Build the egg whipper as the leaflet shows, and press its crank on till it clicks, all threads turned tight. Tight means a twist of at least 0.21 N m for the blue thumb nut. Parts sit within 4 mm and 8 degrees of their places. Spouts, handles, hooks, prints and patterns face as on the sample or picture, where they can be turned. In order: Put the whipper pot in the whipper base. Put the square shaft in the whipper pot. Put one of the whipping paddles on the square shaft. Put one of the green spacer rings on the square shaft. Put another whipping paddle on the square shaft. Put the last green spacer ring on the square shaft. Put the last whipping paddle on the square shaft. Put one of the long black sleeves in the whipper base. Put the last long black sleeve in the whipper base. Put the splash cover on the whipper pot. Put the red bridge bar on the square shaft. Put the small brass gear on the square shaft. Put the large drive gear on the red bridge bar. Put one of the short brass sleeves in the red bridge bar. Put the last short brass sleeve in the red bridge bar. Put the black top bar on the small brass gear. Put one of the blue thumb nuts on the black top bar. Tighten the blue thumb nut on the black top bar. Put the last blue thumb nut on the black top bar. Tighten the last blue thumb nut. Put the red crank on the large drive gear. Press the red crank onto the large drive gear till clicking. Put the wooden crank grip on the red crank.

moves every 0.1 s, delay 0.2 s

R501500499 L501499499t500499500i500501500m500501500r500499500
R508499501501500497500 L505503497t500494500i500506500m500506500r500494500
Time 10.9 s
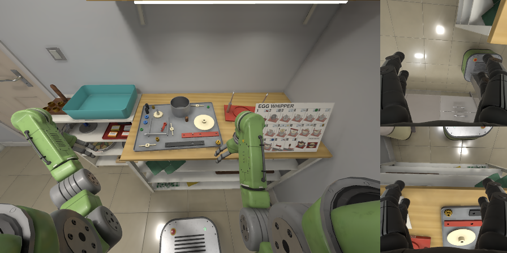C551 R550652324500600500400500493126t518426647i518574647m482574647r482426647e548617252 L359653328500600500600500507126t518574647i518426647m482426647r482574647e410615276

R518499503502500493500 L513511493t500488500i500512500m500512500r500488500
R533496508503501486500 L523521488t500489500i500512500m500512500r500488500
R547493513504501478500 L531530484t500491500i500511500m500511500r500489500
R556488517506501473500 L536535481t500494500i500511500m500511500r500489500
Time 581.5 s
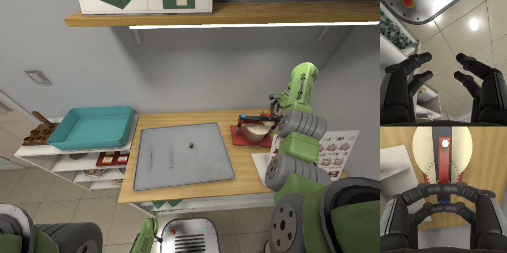C551 R621638383500600502508498600000t519494628i518504629m482505630r482495630e585583315 L434771250477597489455480413040t518528647i518472647m482472647r482528647e450647213

R499505499
R499501499
R499500499
R499506498
R499512498
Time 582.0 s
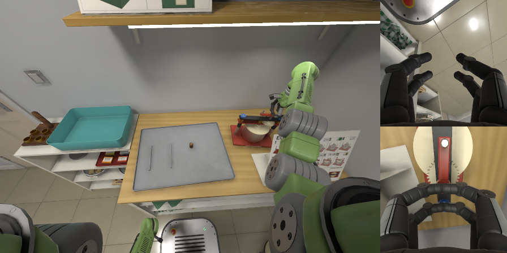C551 R620637382500600500508500600000t519494629i518504629m482505630r482495630e584582314 L433771249477597489455479413040t518528647i518472647m482472647r482528647e449647212

R499509498500500500500
R499504498e500506500 Le500500501
R499499499
R499494499t499522481i500468468m500466466
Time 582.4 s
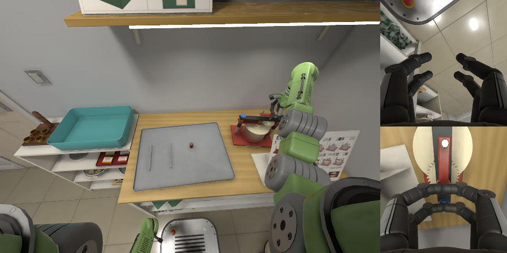C551 R621637382500600501508499600000t519494629i518504629m482505630r482495630e585583315 L434771250477597489455479413040t518528647i518472647m482472647r482528647e450647213

R499493498t499514488i500477479m500476477r500524477
Rt500497498i500500495m500498494r500501494
Rt500483502i500519501m500517500r500483500
Rt500482502i500521502m500520501r500481501
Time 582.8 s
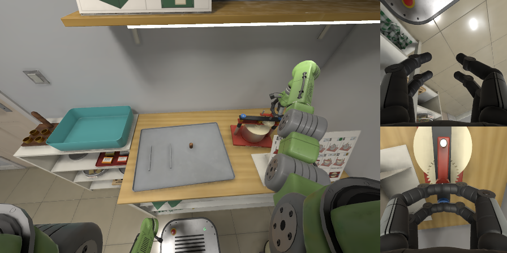C551 R620636381500600500508500600000t518494629i518503629m482505630r482495630e584582313 L433771249477597489455479413040t518528647i518472647m482472647r482528647e449647211

Rr500483503
hold
hold
hold
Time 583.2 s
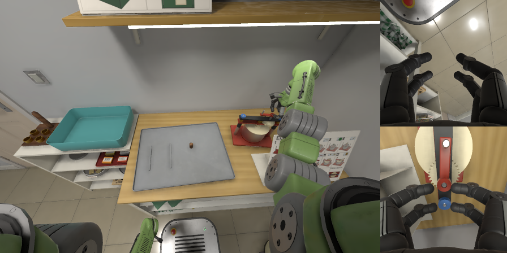C551 R620636381500600500508500600030t518476631i518522630m482523630r482478630e584582313 L433771249477597489455479413040t518528647i518472647m482472647r482528647e449647212

hold
hold
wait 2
R499503499
R499507499
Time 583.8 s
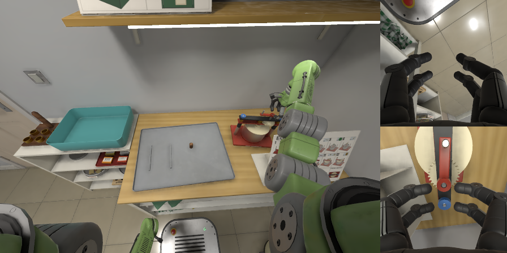C551 R620636381500600500508500600033t518475631i518524630m482525630r482476631e584582313 L433771249477597489455479413040t518528647i518472647m482472647r482528647e449647211

R499507499
R499503499
R499497498
R499492498
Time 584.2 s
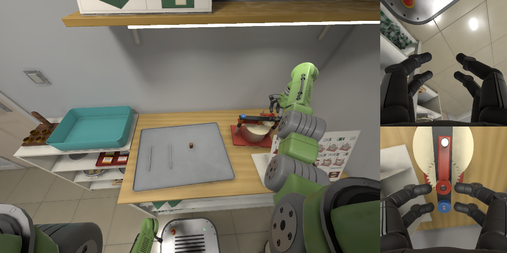C551 R620639382500600500508500600033t518475631i518524630m482525630r482476631e584583313 L433771249477597489455479413040t518528647i518472647m482472647r482528647e449647211

R499494498
R498501499
R498506499
R499507499
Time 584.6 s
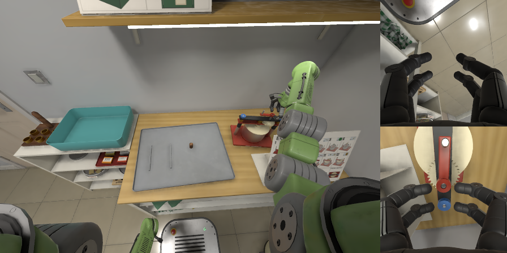C551 R620637381500600500508500600033t518475631i518524630m482525630r482476631e584583313 L433771249477597489455479413040t518528647i518472647m482472647r482528647e449647212

R499505499
hold
hold
R499498498
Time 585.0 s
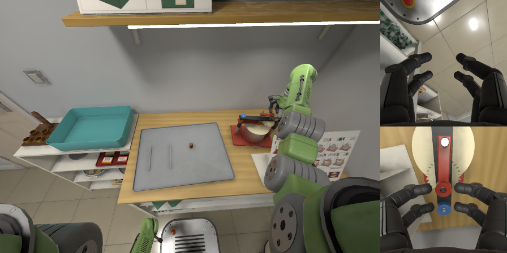C551 R620640382500600500508500600033t518475631i518524630m482525630r482476631e584584313 L433771249477597489455479413040t518528647i518472647m482472647r482528647e449647211

Rt500505500i500497500m500497500r500503500
Rt500507500i500495500m500495500r500505500
Rr500505500
Ri500495500m500495500r500505500
Rt500497500i500499500m500498500r500501500
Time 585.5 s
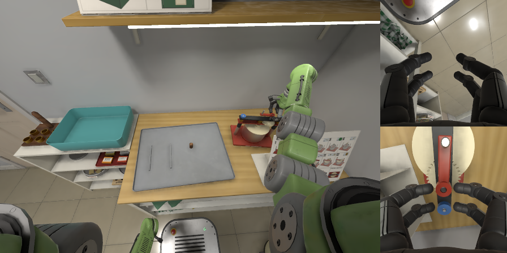C551 R620640381500600500508500600025t518480631i518521630m482522630r482479631e584584313 L433771249477597489455479413040t518528647i518472647m482472647r482528647e449647211

Rt500499499i500497499m500498499r500503499
Ri500496498m500498499r500503498
Ri500497498
Rt500502500i500496499m500497500r500503499
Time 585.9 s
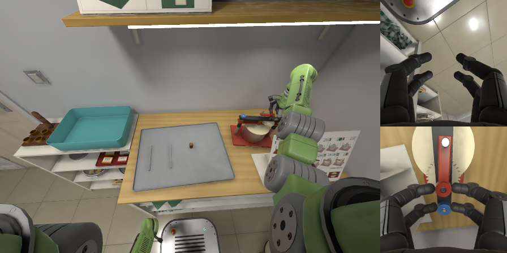C551 R620640381500600500508500600023t518480630i518519630m482519630r482482630e584584313 L433771249477597489455479413040t518528647i518472647m482472647r482528647e449647211

R499497498i500497499
R499496498
R499496498t500503499i500496499r500501500
Rm500499500r500501500
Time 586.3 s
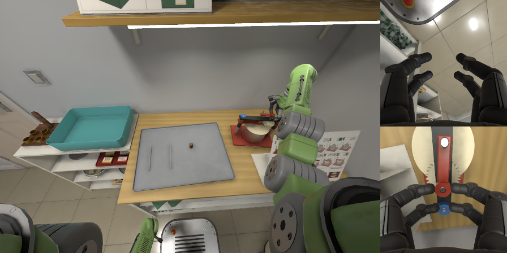C551 R620640381500600500508500600021t518481631i518517630m482516630r482485629e584584313 L433771249477597489455479413040t518528647i518472647m482472647r482528647e449647211

R499498499
R499500499
Rm500499500
R499498498r500501500
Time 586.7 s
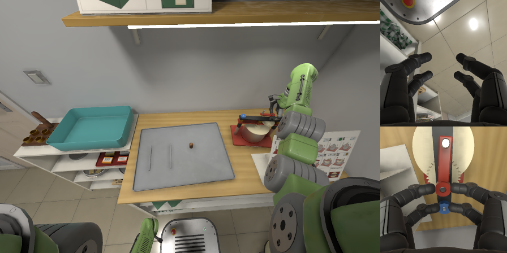C551 R620639381500600500508500600020t518481631i518517631m482515630r482486629e584584313 L433771249477597489455479413040t518528647i518472647m482472647r482528647e449647211

R499496498
R499496498
hold
hold
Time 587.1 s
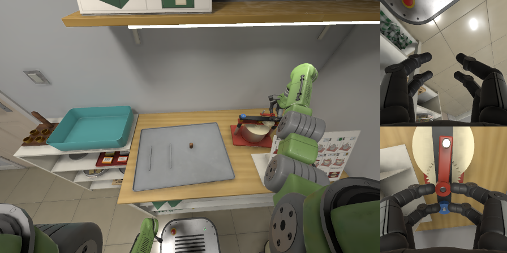C551 R620639381500600500508500600020t518481631i518517631m482514630r482487629e584584313 L433771249477597489455479413040t518528647i518472647m482472647r482528647e449647211

hold
R499499499
R499500499r500499501
R499501498t500502499i500497499
Rt500501500i500499500r500499500
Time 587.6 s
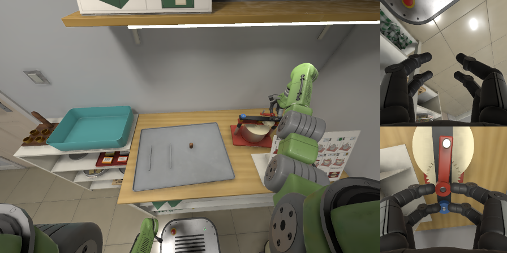C551 R620639381500600500508500600020t518481631i518517631m482514630r482487629e584584313 L433771249477597489455479413040t518528647i518472647m482472647r482528647e449647211

Rt500499500i500501500m500501500r500500499
Rt500498500i500501500m500502500r500499499
Rt500497500i500502500m500503500r500498500
Rt500497500i500503500m500503500r500497500
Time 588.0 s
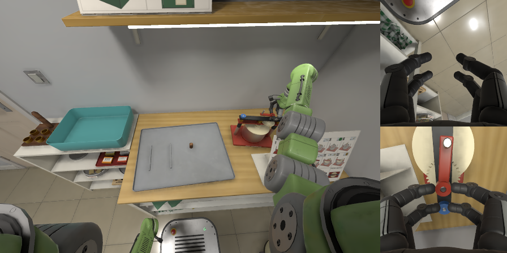C551 R620639381500600500508500600022t518480631i518519631m482515630r482487629e584584313 L433771249477597489455479413040t518528647i518472647m482472647r482528647e449647211

Rt500495500i500506500m500507500r500492501
Rm500507501r500492501
Rt500498500m500506501r500493501
Rr500496501
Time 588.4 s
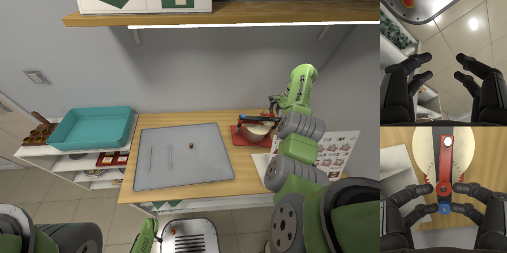C551 R620640381500600500508500600032t518476631i518523631m482521630r482480629e584584313 L433771249477597489455479413040t518528647i518472647m482472647r482528647e449647211

hold
Rm500501500
Rr500499500
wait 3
R499490499
R499483499
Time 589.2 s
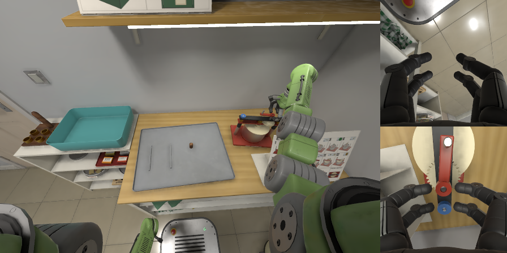C551 R620640381500600500508500600034t518475631i518525631m482524631r482476630e584584313 L433771249477597489455479413040t518528647i518472647m482472647r482528647e449647211

R498488499
R498498498
R499496498
R500488499
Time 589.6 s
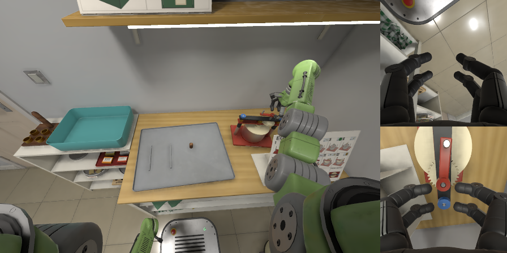C551 R620636381500600500508500600034t518475631i518525631m482524631r482476630e584582313 L433771249477597489455479413040t518528647i518472647m482472647r482528647e449647212

R499483499
R498484498
R498489498
hold
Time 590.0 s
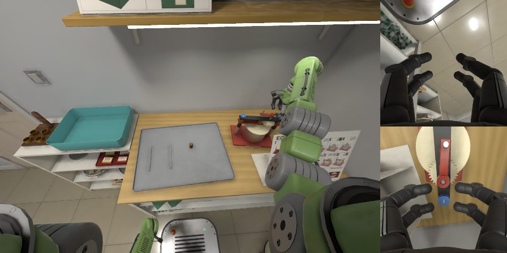C551 R620631381500600500508500600034t518475631i518525631m482524631r482476630e584578313 L433771249477597489455479413040t518528647i518472647m482472647r482528647e449647211

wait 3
Rr500499501
Rt500495506i500505505m500506506r500494506
Rt500480515i500520514m500521515r500479515
Rt501465516i500538516m500538516r500462516
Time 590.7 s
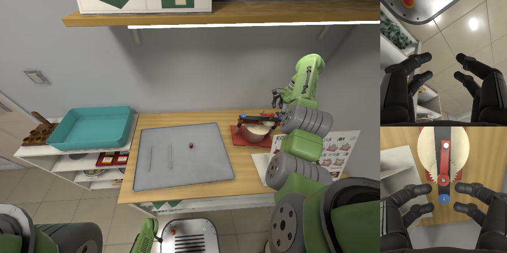C551 R620630381500600500508500600034t518475631i518525631m482524631r482475631e584578313 L433771249477597489455479413040t518528647i518472647m482472647r482528647e449647211

Rt501458509i500542510m500542510r500458510
Ri500530502m500530502r500470502
Rt500484499
hold
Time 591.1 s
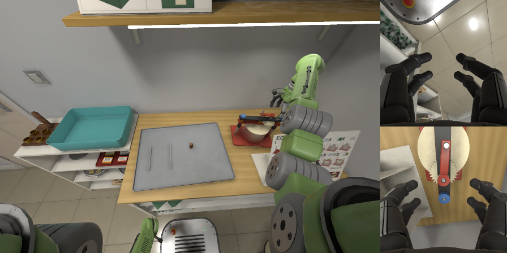C551 R620630381500600500508500600115t519435648i518566648m482566648r482434648e584578314 L433771249477597489455479413040t518528647i518472647m482472647r482528647e449647211

hold
R489499500t500504500i500497500m500498500r500503500
R476499501500499500500t500510500i500492500m500492500r500508500e487508499
R460499502t500512500i500488500m500488500r500511500e478512498
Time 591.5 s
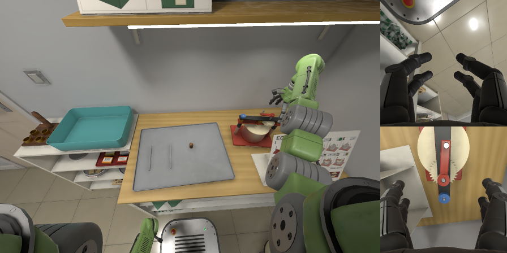C551 R620630381500600500508500600126t519426647i518573647m482573647r482426647e583578313 L433771249477597489455479413040t518528647i518472647m482472647r482528647e449647211

R450498503500498499500t500510500i500489500m500489500r500511500e473512497
R444498503501496499500t500507499i500489499m500489499r500511499e470510496
R443499502501494499500t500505500i500489500m500489500r500511500e470511495
R445500500502489499500t500505500i500489500m500489500r500511500
